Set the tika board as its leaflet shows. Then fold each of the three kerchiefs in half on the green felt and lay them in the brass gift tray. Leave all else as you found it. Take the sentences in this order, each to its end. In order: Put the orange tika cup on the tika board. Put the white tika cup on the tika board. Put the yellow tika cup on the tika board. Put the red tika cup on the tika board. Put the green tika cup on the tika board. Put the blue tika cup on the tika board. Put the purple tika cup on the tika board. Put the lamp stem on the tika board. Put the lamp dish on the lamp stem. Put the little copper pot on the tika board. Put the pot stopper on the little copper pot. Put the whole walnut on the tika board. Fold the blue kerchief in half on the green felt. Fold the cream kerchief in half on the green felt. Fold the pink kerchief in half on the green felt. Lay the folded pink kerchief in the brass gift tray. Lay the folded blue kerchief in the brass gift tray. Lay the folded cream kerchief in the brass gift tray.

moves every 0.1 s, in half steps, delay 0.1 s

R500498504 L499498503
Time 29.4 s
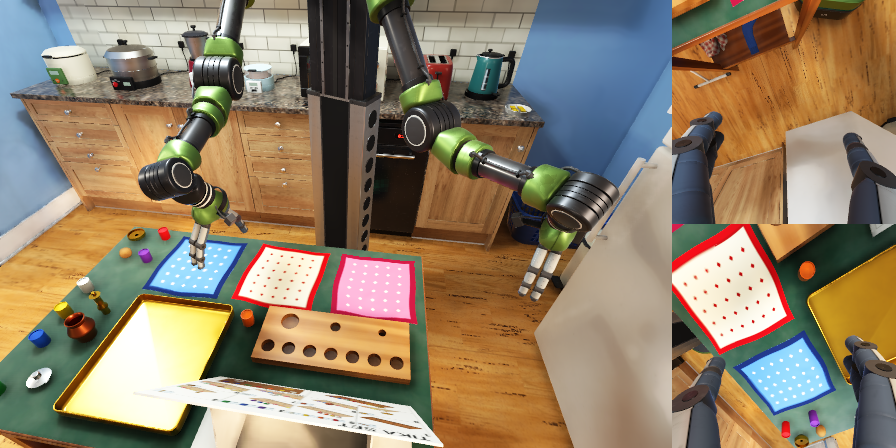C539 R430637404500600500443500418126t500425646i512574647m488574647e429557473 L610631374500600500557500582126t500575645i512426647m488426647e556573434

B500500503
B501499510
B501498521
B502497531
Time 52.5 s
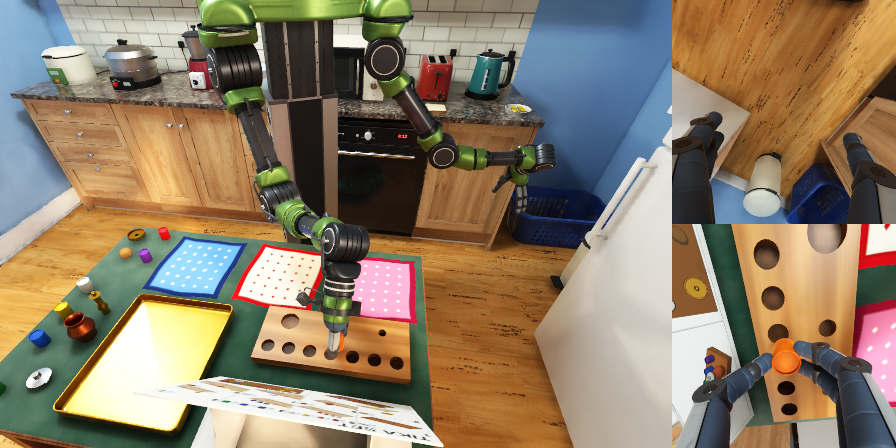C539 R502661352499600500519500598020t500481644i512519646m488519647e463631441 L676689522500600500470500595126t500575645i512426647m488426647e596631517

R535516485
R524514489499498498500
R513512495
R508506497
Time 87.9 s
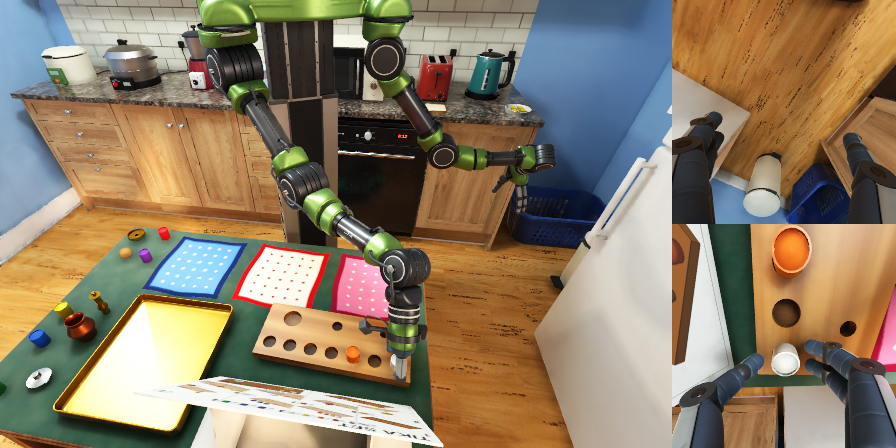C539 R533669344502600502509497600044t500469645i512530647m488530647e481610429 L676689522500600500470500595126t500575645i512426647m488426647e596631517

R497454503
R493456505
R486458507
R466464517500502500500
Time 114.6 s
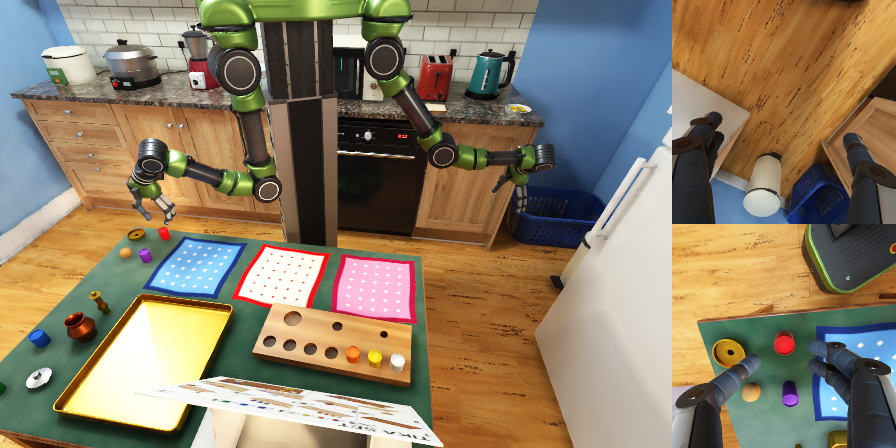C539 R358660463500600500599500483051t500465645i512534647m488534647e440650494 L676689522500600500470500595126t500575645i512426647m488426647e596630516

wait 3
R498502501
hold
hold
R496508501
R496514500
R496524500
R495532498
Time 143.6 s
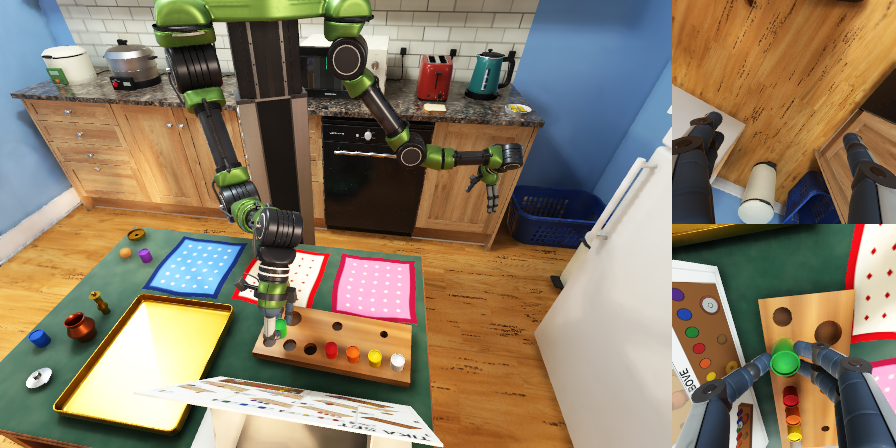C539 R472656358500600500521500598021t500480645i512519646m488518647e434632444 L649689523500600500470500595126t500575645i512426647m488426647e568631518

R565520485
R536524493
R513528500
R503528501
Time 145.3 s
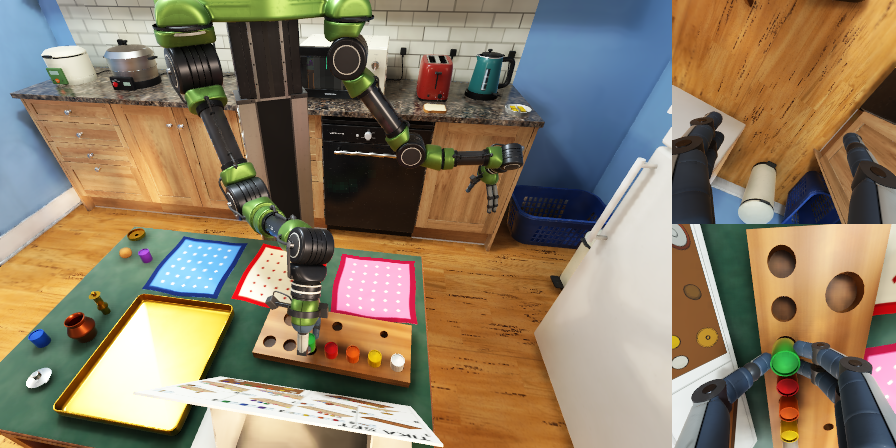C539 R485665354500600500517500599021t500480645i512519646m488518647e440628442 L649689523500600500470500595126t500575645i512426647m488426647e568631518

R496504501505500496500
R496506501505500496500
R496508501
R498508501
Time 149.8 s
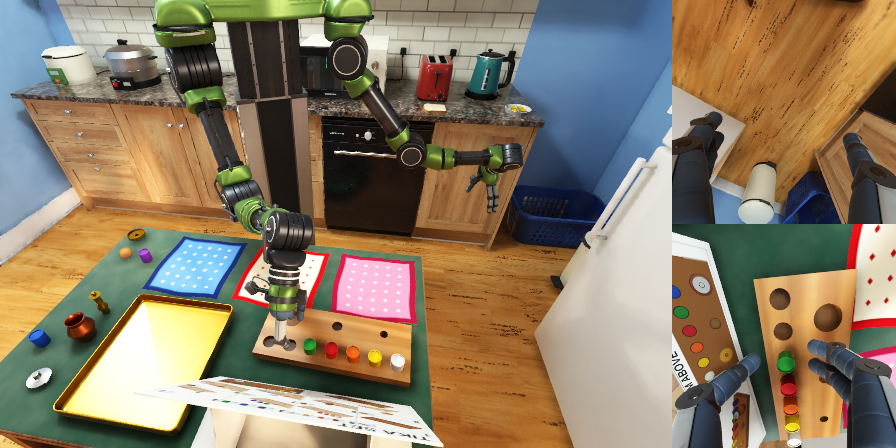C539 R473656357502600501523499597051t500465645i512534646m488534647e436631443 L649689523500600500470500595126t500575645i512426647m488426647e568631518

R365480533499520503500
R369484527501518502500
R375486525501518502500
R380488521501516502500
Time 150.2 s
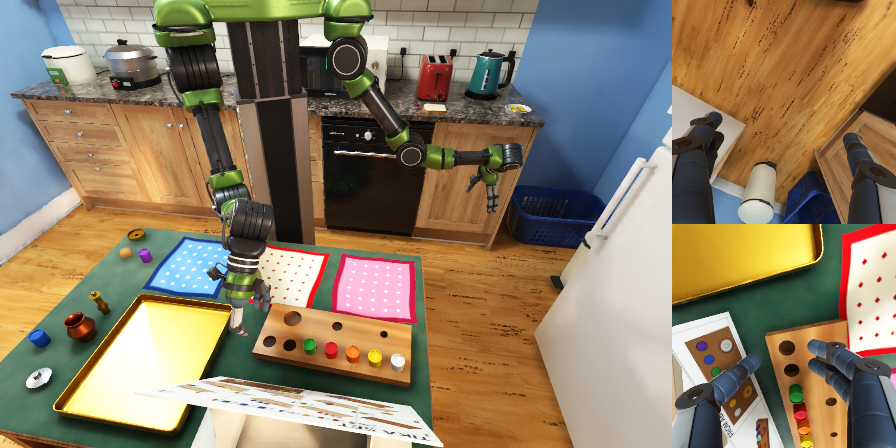C539 R452653362501600500533500594051t500465645i512534646m488534647e427637448 L648689523500600500470500595126t500575645i512426647m488426647e568631518

R381490518501516502500
R381492518501516502500
R380492517500516500500
R382492516500516500500
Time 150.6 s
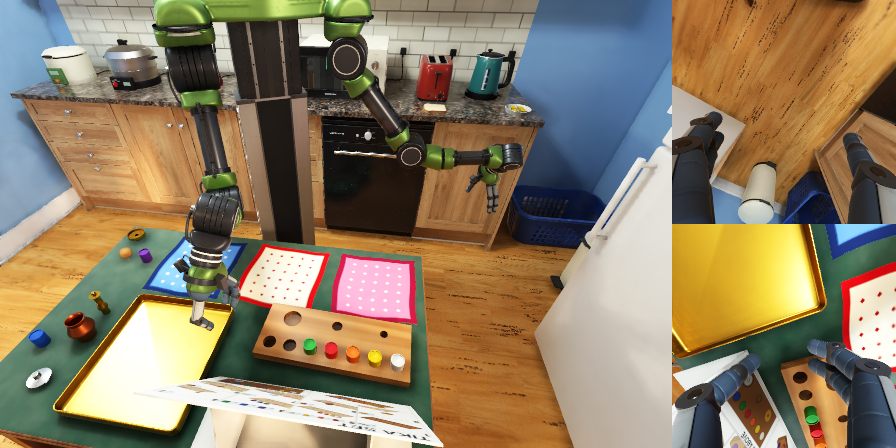C539 R433651365500600500541500591051t500465645i512534646m488534647e419640451 L648689523500600500470500595126t500575645i512426647m488426647e568631518

R381492514500516500500
R381494514501516502500
R381494512500516500500
R381496512500516500500
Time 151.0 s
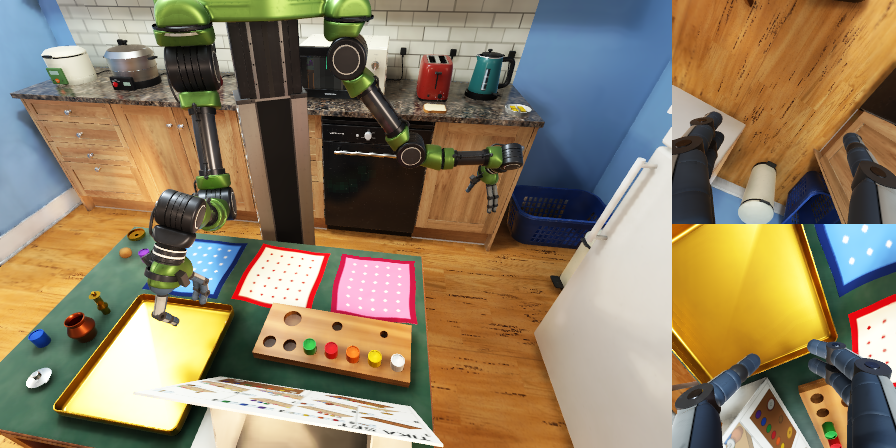C539 R414650367500600500549500587051t500465645i512534646m488534647e413641454 L648689523500600500470500595126t500575645i512426647m488426647e568631518

R381496512500518500500
R381498512501518502500
R381498512501518502500
R378498509500518500500
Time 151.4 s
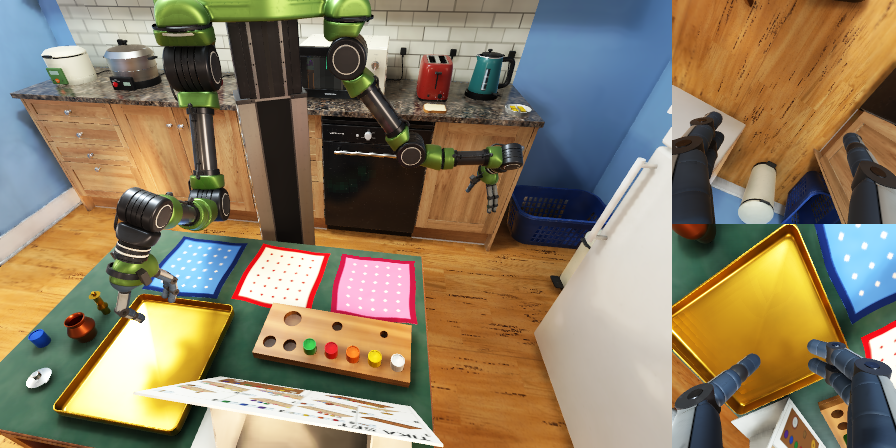C539 R396650368501600500557500582051t500465645i512534646m488534647e407642454 L648689523500600500470500595126t500575645i512426647m488426647e568631518

R374498506500518500500
R371500503500518500500
R370500499501518502500
R367500498501520502500
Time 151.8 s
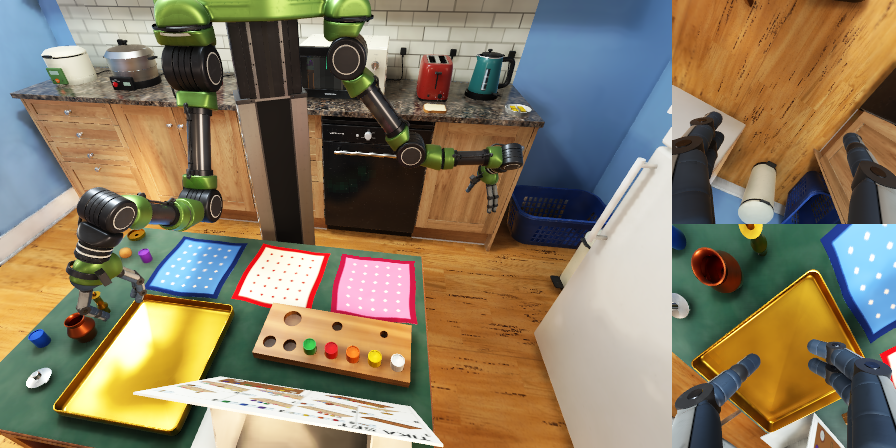C539 R376650369501600500565499576051t500465645i512534646m488534647e400642454 L648689523500600500470500595126t500575645i512426647m488426647e568631518

R368500494498520501500
R369502493498520501500
R373500492498518501500
R380502493501516502500
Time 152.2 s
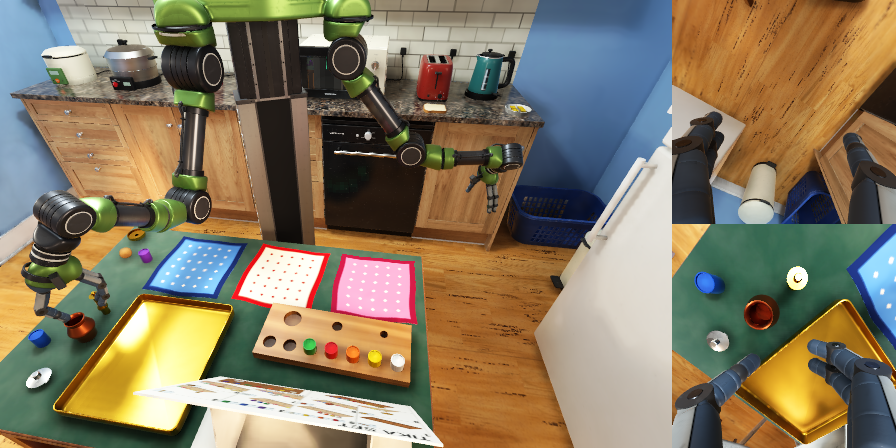C539 R358650368501600500572499569051t500465645i512534646m488534647e393639450 L648688523500600500470500595126t500575645i512426647m488426647e568631518

R389500494501516502500
R400502494500514500500
R411504497498512501500
R422510497498510501500
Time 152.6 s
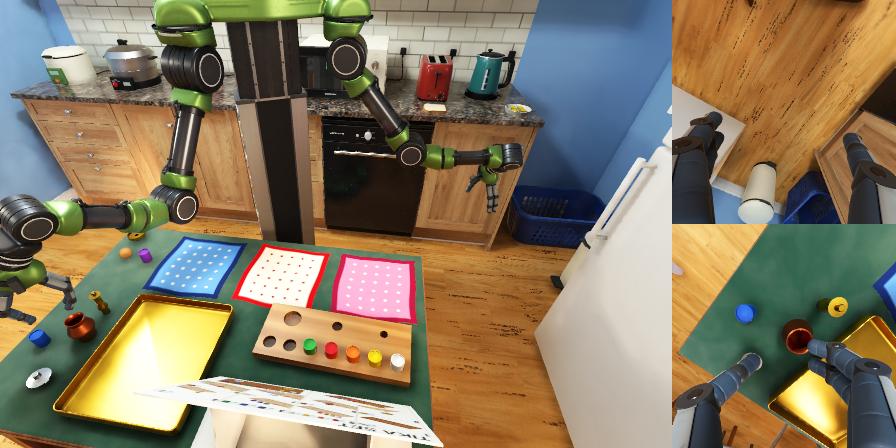C539 R338650367501600500578499562051t500465645i512534646m488534647e385635446 L648688523500600500470500595126t500575645i512426647m488426647e568631518

R431516498498508501500
R437524498498508501500
R442534500500506500500
R453538500501506502500
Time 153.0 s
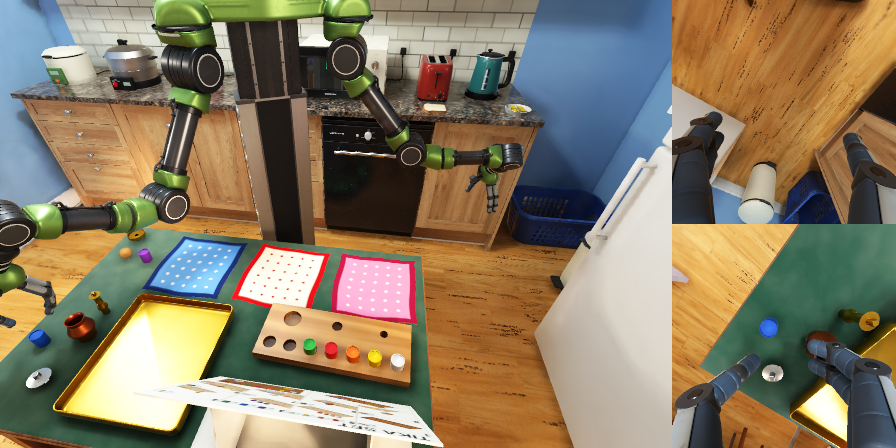C539 R328653366501600500581500559051t500465645i512534646m488534647e380633445 L648688523500600500470500595126t500575645i512426647m488426647e568631518

R462536501
R473528502
R481520501
R490512502
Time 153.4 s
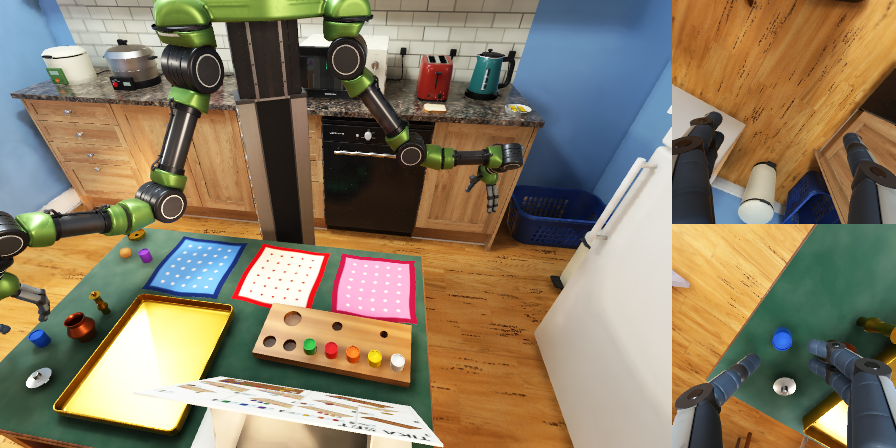C539 R321659366500600500583500556051t500465645i512534646m488534647e378632445 L648688523500600500470500595126t500575645i512426647m488426647e568631518

hold
hold
hold
hold
hold
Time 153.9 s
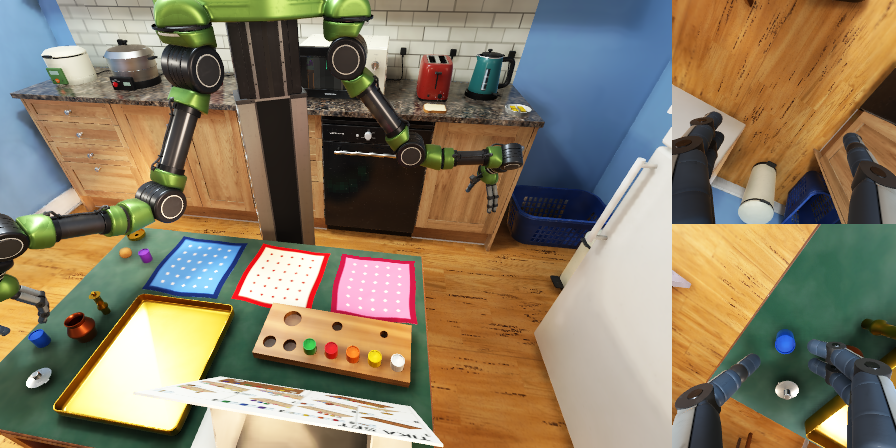C539 R320660366500600500583500556051t500465645i512534646m488534647e378632445 L648688523500600500470500595126t500575645i512426647m488426647e568631518

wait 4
R500506500
R500512500
R500524500
R500530500
R500536500
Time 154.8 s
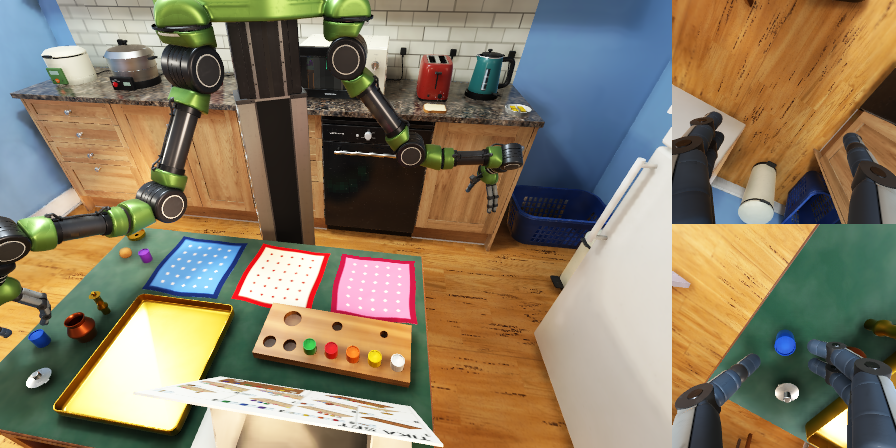C539 R320662366500600500583500556051t500465645i512534646m488534647e378632445 L648688523500600500470500595126t500575645i512426647m488426647e568631518

R500540500
R498540501
R499538503
R499532503
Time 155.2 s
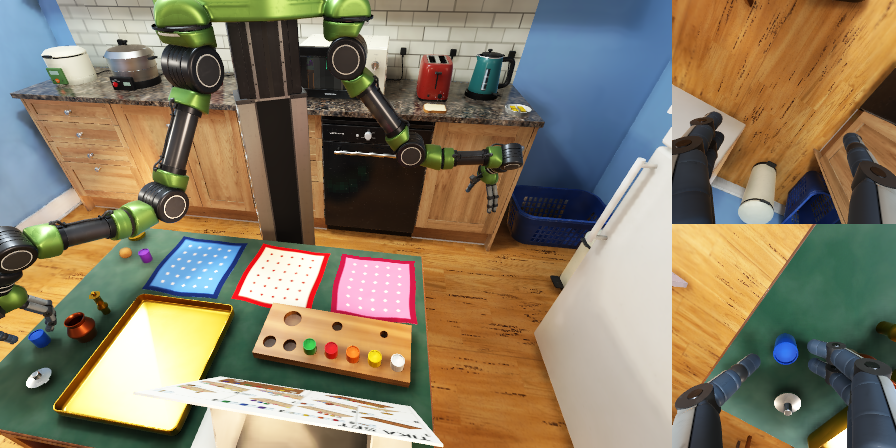C539 R320668365500600500583500556051t500465645i512534646m488534647e378633447 L648688523500600500470500595126t500575645i512426647m488426647e568631518

R499526503
R498518501
R500512500
hold
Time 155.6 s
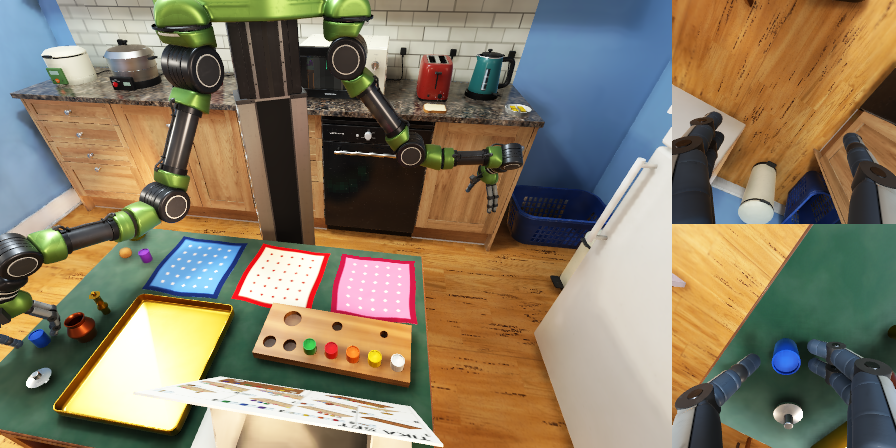C539 R320673365500600500583500556051t500465645i512534646m488534647e379634447 L648688523500600500470500595126t500575645i512426647m488426647e568631518

hold
hold
Rt500505500i500495500m500495500
hold
Rt500505500m500495500
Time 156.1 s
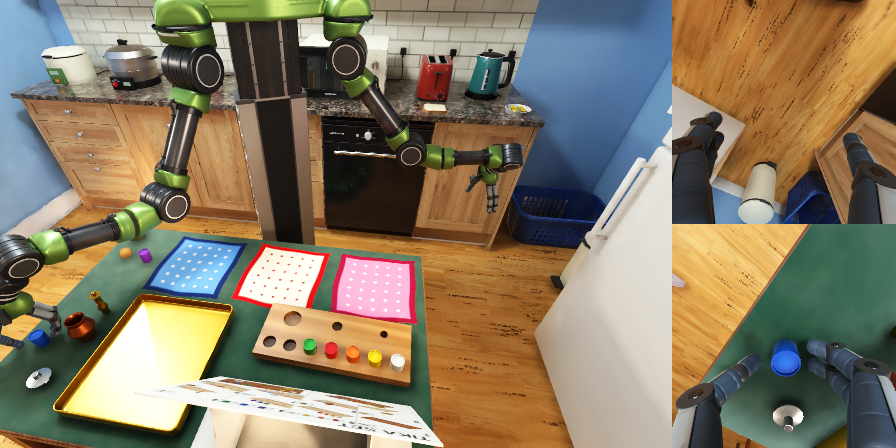C539 R320673365500600500583500556048t500467645i512532646m488532647e379634447 L648688523500600500470500595126t500575645i512426647m488426647e568631518

Rt500505500i500496500m500495500
Rt500505500i500496500m500495500
Rt500505500i500496500m500495500
Rt500505500i500496500m500495500
Rt500505500i500496500m500495500
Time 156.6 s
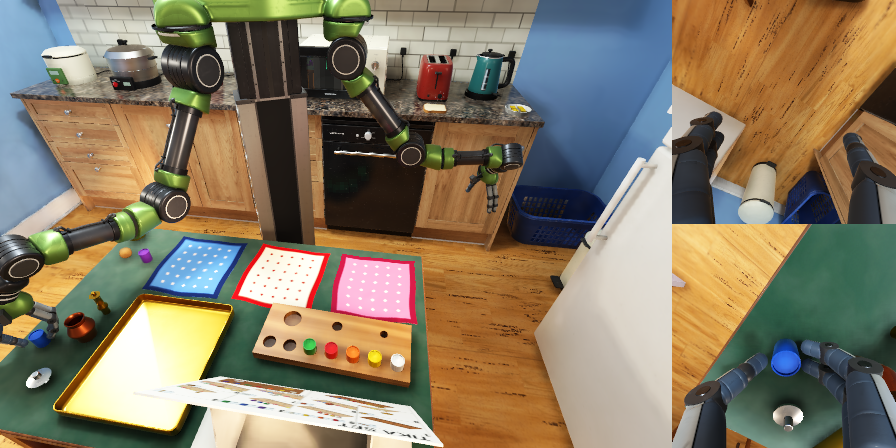C539 R320673365500600500583500556036t500473645i512527646m488526647e379634447 L648688523500600500470500595126t500575645i512426647m488426647e568631518

Rt500505500i500496500m500495500
Rt500505500i500496500m500495500
Rt500505500i500496500m500495500
Rt500499500i500496500m500500499
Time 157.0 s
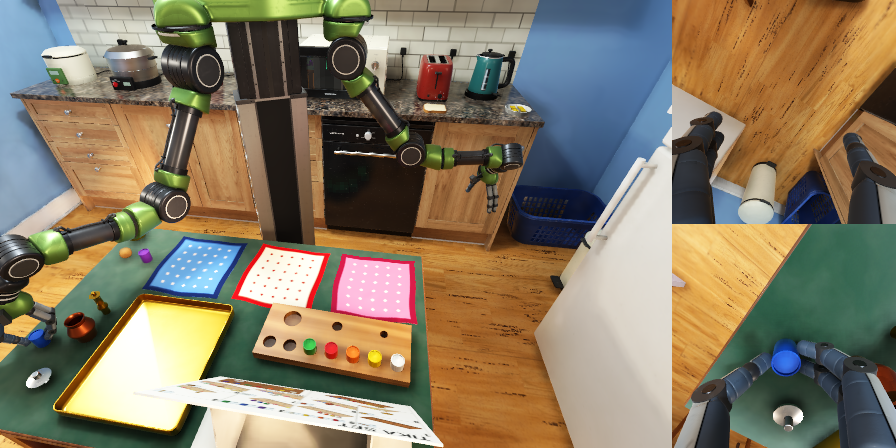C539 R320673365500600500583500556026t500479645i512522646m488521647e379634447 L648688523500600500470500595126t500575645i512426647m488426647e568631518

Rt500503499i500499500m500496499
R499500503t500510496i500494498m500491497
Rt500517494i500490497m500487496
Rt500513495i500492497m500490497
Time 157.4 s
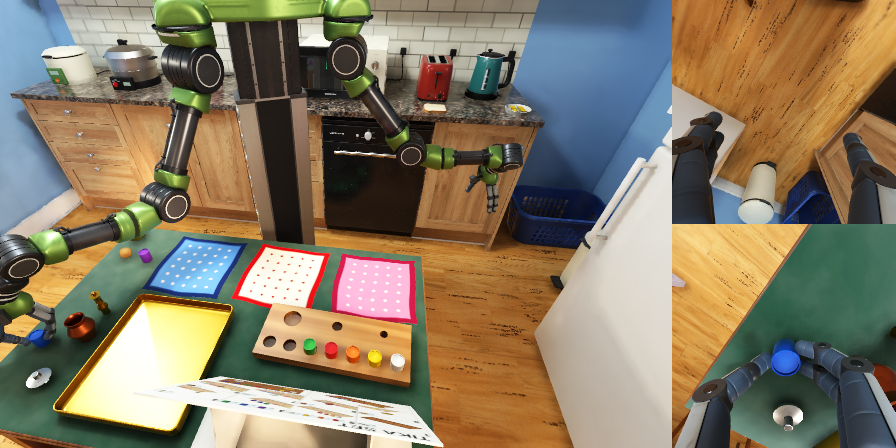C539 R320673365500600500583500556023t500480645i512520646m488520647e379634447 L648688523500600500470500595126t500575645i512426647m488426647e568631518

Rt500511496
hold
hold
R498492501
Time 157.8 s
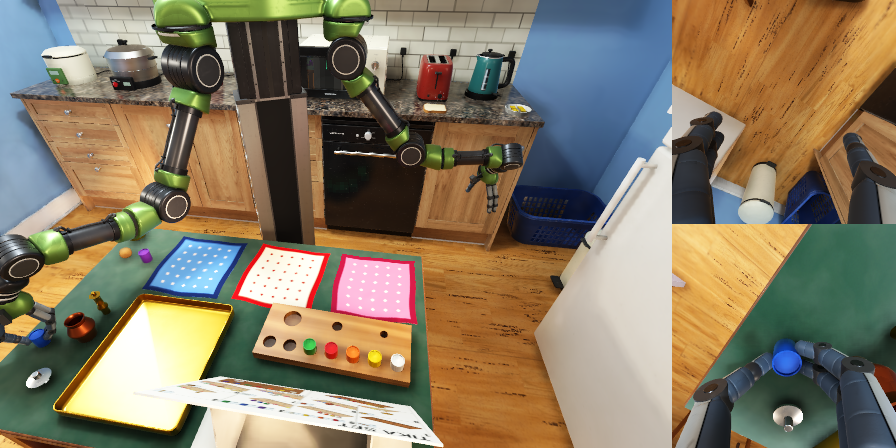C539 R320673365500600500583500556021t500482645i512520646m488520647e379634448 L648688523500600500470500595126t500575645i512426647m488426647e568631518

R498484501
R498470501
R501460502
R501448502
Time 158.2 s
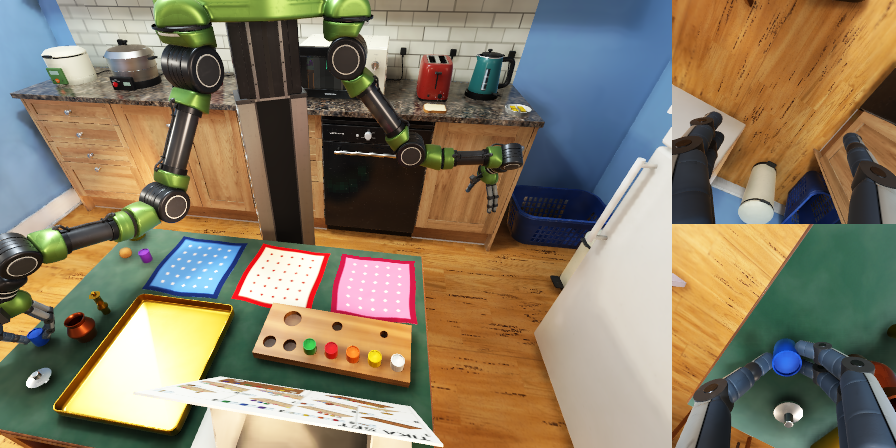C539 R320672365500600500583500556021t500482645i512520646m488520647e379634447 L648688523500600500470500595126t500575645i512426647m488426647e568631518

R501440502
R505436502
R511432502
R533430503499496498500
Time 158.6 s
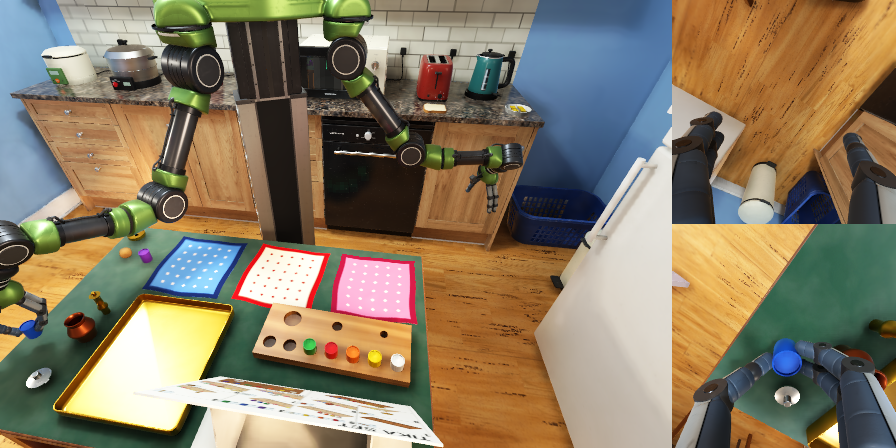C539 R321663365500600500583500556021t500482645i512520646m488520647e378633446 L648688523500600500470500595126t500575645i512426647m488426647e568631518

R556428503499494498500
R579440505500490500500
R592456506500490500500
R601474507502488499500t500511496i500491497m500489496
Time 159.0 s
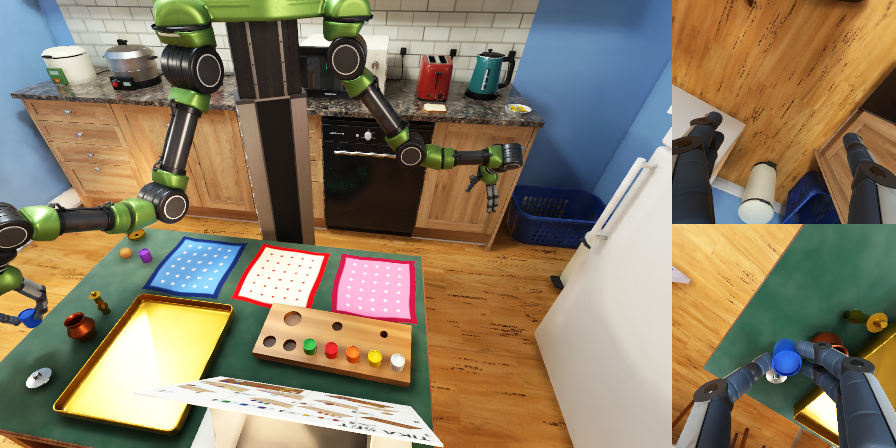C539 R328652365500600499581500559021t500482645i512520646m488520647e380633445 L648688523500600500470500595126t500575645i512426647m488426647e568631518

R608488509502486499500t500512496i500490497m500488496
R616496508501484497500
R624502512499482498500
R630502512499480498500
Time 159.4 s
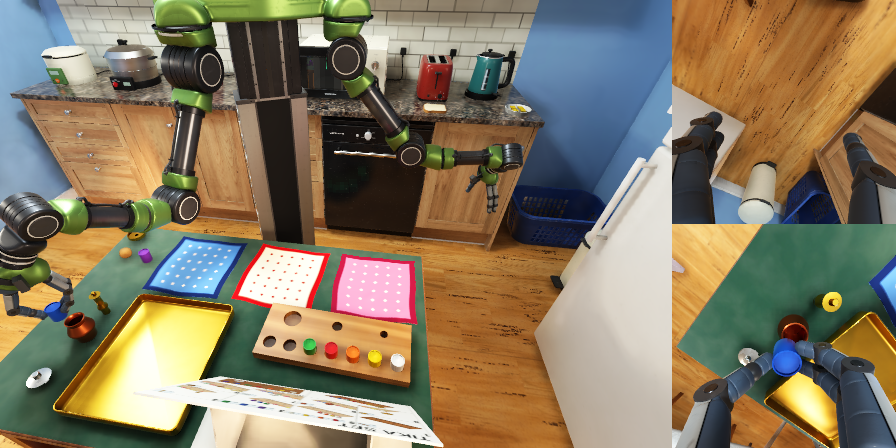C539 R345649366500600500576500565021t500482645i512520646m488519647e387636447 L648688523500600500470500595126t500575645i512426647m488426647e568631518

R636502511500480500500
R641502512500478500500
R645502510502478499500
R646502508501478497500t500513495i500489496
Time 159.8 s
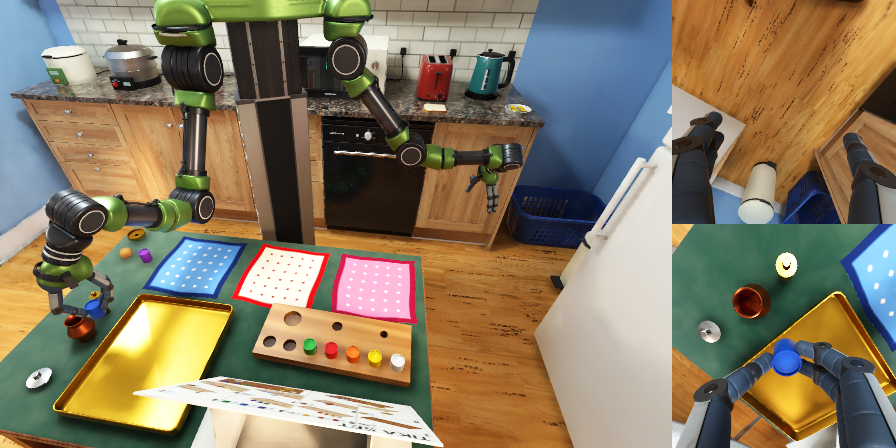C539 R366649368500600500569501572021t500482645i512520646m488519647e396640452 L648688523500600500470500595126t500575645i512426647m488426647e568631518

R644504504501478497500
R643504500499478498500t500514495m500487496
R640504497499478498500
R638506494499478498500t500510497i500491498m500490497
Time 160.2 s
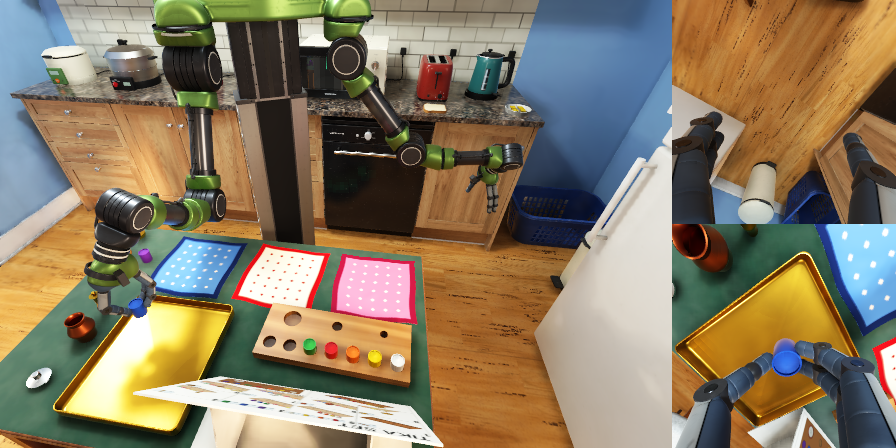C539 R390650368500600500559500580021t500482645i512520646m488519647e404642454 L648689523500600500470500595126t500575645i512426647m488426647e568631518

R637506490500478500500
R636508486500478500500
R637510485500476500500
R637512485501476497500
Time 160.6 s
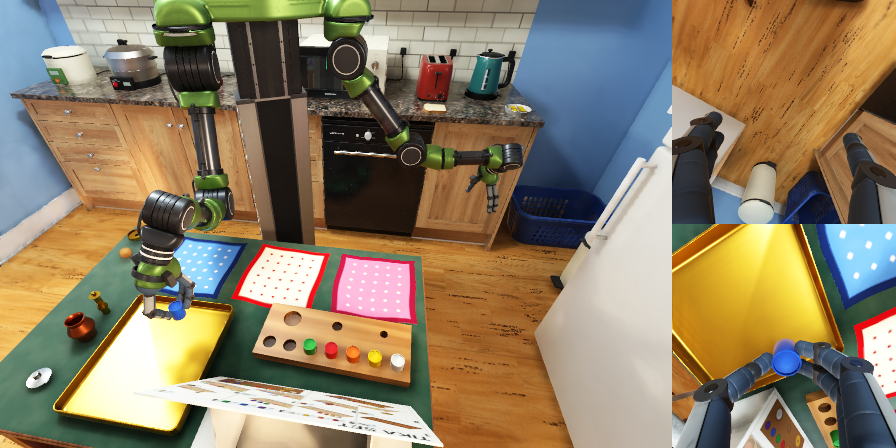C539 R412651367499600500549500587021t500481645i512520646m488519647e411642454 L648689523500600500470500595126t500575645i512426647m488426647e568631518

R637514485501476497500
R635512484499478498500t500513495i500490496m500488496
R632514483499478498500t500512496i500491497m500489497
R626514483499480498500t500511496m500490497
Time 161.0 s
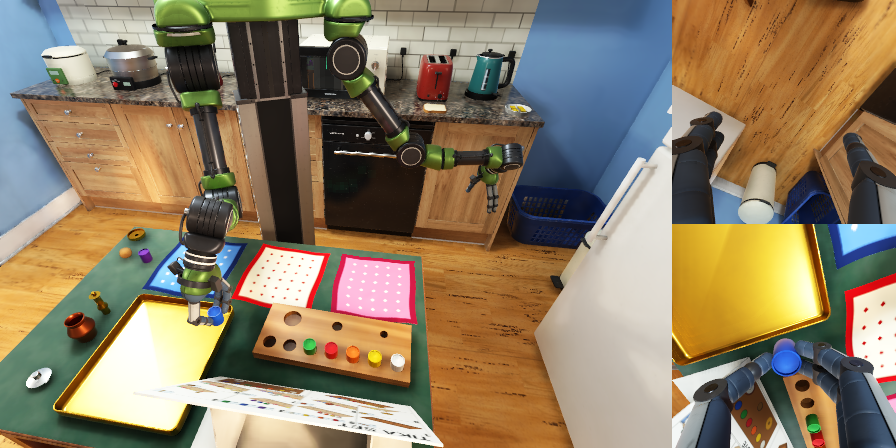C539 R435653364500600500537500593021t500481645i512520646m488519647e419640452 L649689523500600500470500595126t500575645i512426647m488426647e568631518

R622514483499482498500t500512495i500490496m500489496
R621514481499486498500t500514495i500489496m500487496
R618514478499488498500t500516494i500488495m500486495
R609514477499490498500t500514495i500489496m500487496
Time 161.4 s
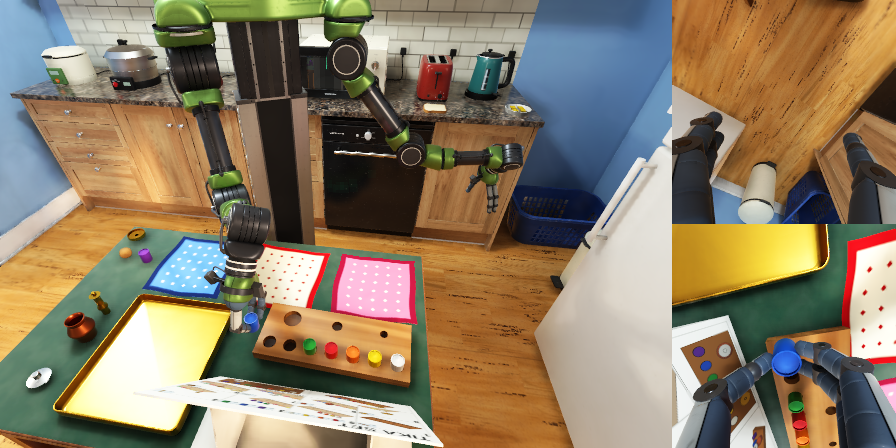C539 R455656361500600500528500596021t500481645i512520646m488519647e427637449 L649689523500600500470500595126t500575645i512426647m488426647e568631518

R593516480499490498500t500515494i500488496m500486495
R563520485
R533524492
R512528498t500513496i500490497m500488496
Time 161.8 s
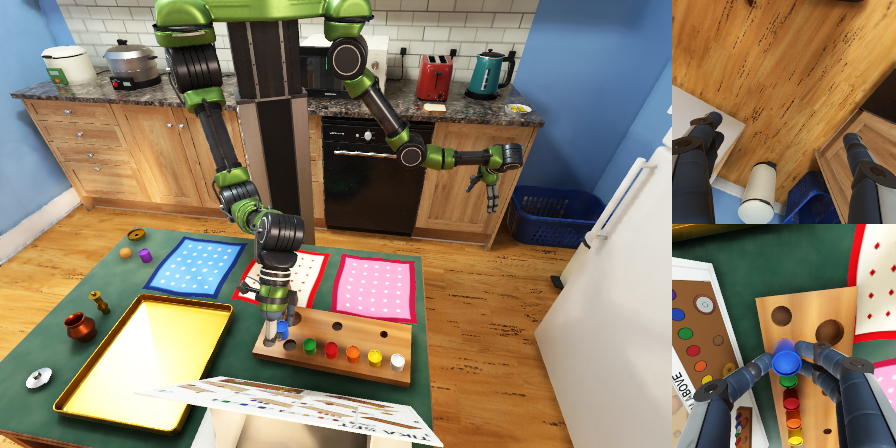C539 R471659358500600501523500597021t500481645i512520646m488519647e434633445 L649689523500600500470500595126t500575645i512426647m488426647e568631518

R502528499t500510497i500492498m500490497
R498526501i500491497
R496520501
hold
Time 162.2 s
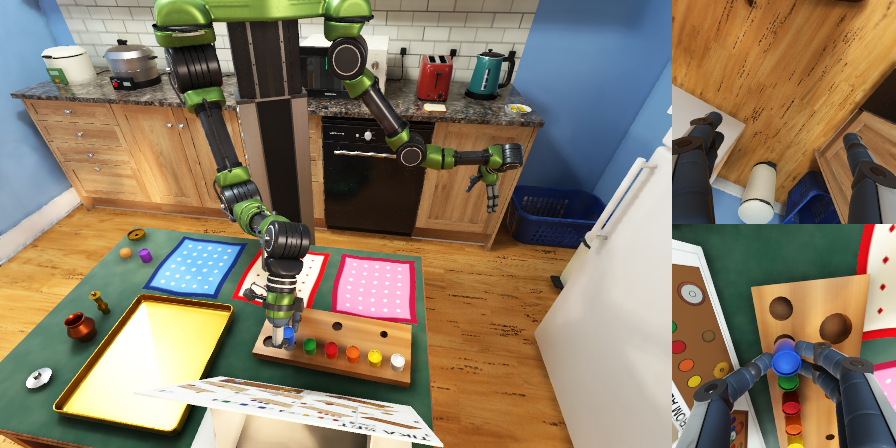C539 R473663357500600500522500598021t500481645i512520646m488519647e434633445 L648688523500600500470500595126t500575645i512426647m488426647e568631518

hold
hold
hold
hold
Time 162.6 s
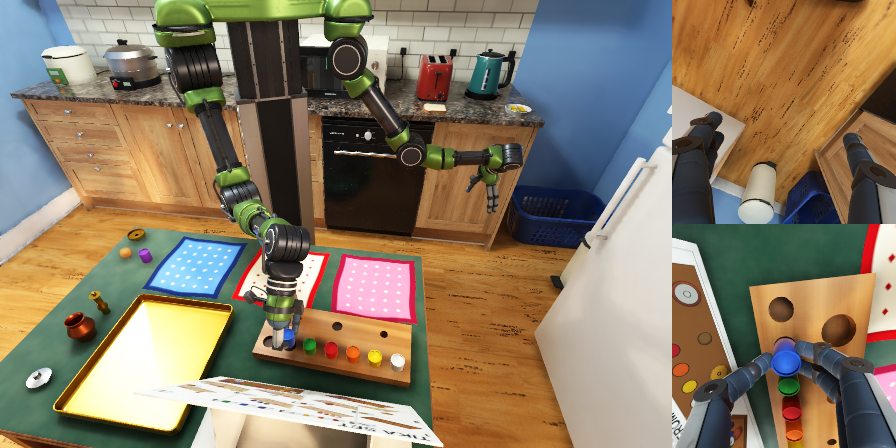C539 R472665357501600500522500598021t500481645i512520646m488519647e434633446 L648689523500600500470500595126t500575645i512426647m488426647e568631518

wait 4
R498502501502500499500
R497504499
R497506499
R498506501
R498508501
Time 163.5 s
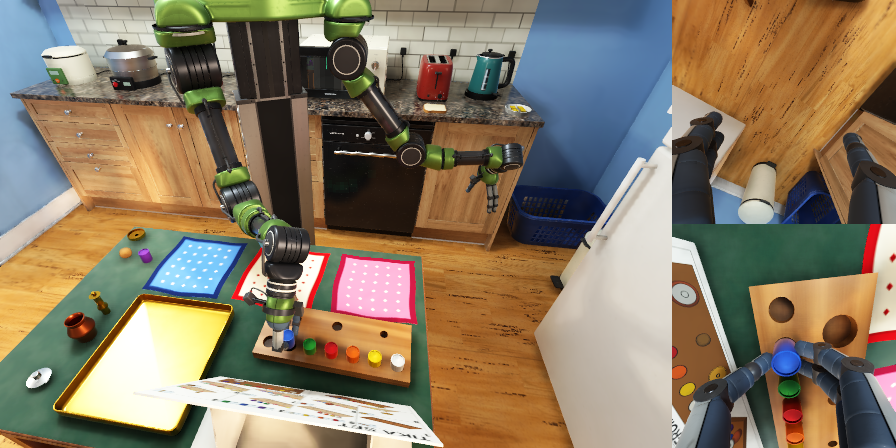C539 R472666357501600501522499598021t500481645i512520646m488519647e434633445 L649689523500600500470500595126t500575645i512426647m488426647e568631518

R498508501
R498508501
R496508501
R496510501
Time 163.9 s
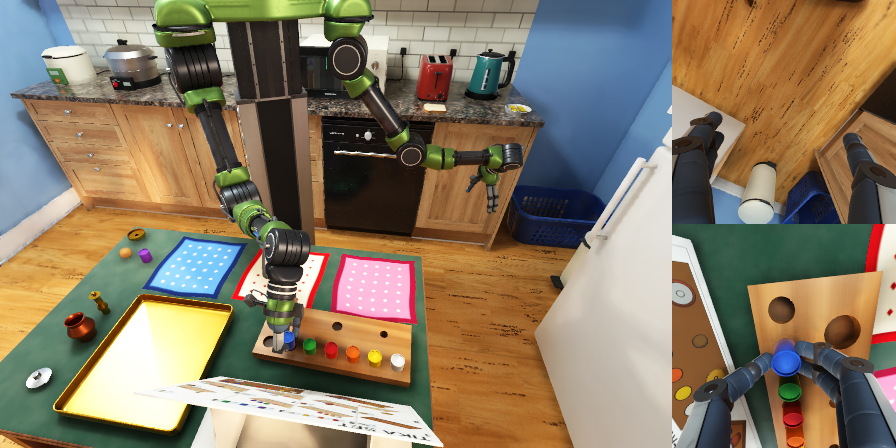C539 R472667357501600501522499598021t500481645i512520646m488519647e433633446 L648689523500600500470500595126t500575645i512426647m488426647e568631518

R497512503
R497514503502500499500t500512496i500490497m500489496
R496514501t500514495i500489497m500487496
R496510501t500511496i500492497m500490497
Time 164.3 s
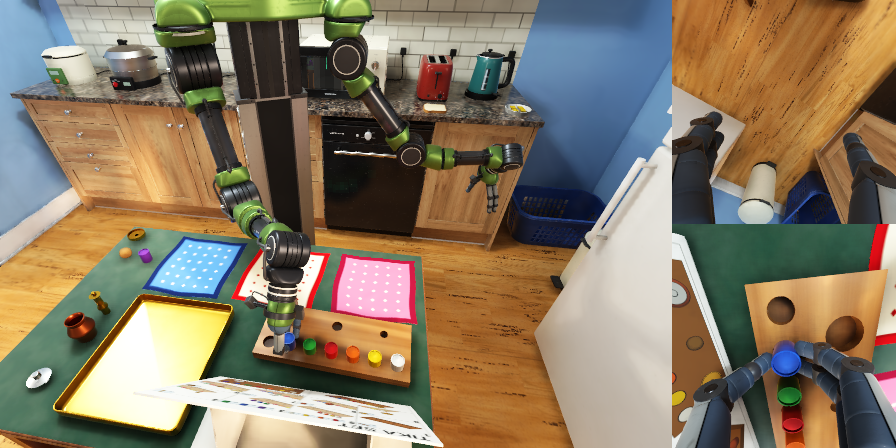C539 R473669357501600501522498598021t500481645i512520646m488519647e433633446 L649689523500600500470500595126t500575645i512426647m488426647e568631518

R496510501
hold
Rt500512496i500490497m500489497
Rt500514495i500489497m500488496
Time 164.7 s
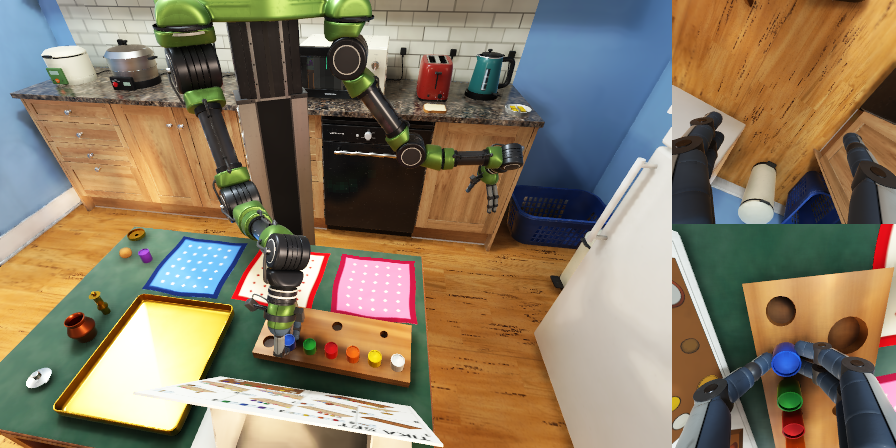C539 R473671357501600502522498598021t500481645i512520646m488519647e433634446 L649689523500600500470500595126t500575645i512426647m488426647e568631518

Rt500516494i500488496m500486495
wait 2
Rt500508497i500494498m500493498
Rt500499500i500500501m500500501
R496500501t500498500i500502500m500502500
Rt500497500i500503500m500503500
Rt500497500i500504500m500504500
Rt500492500i500508500m500508499
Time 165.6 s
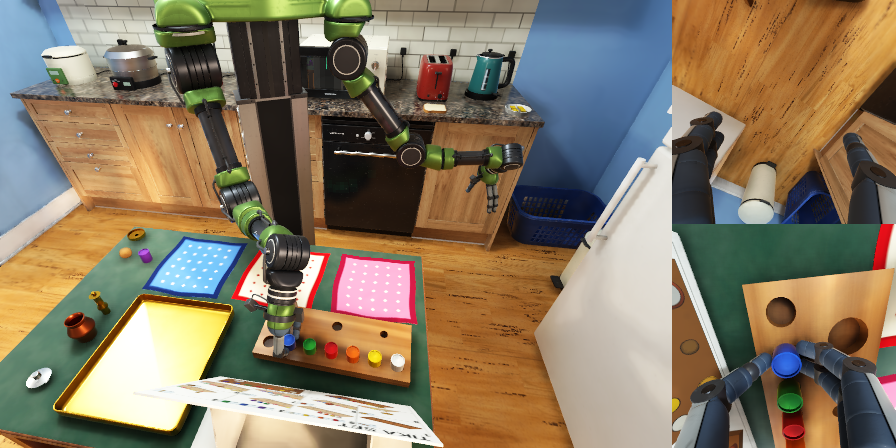C539 R472671357501600502522498597026t500478645i512522646m488522647e433634446 L648689523500600500470500595126t500575645i512426647m488426647e568631518

Rt500489500m500508499
Rt500489500
Rm500503500
Rt500499500
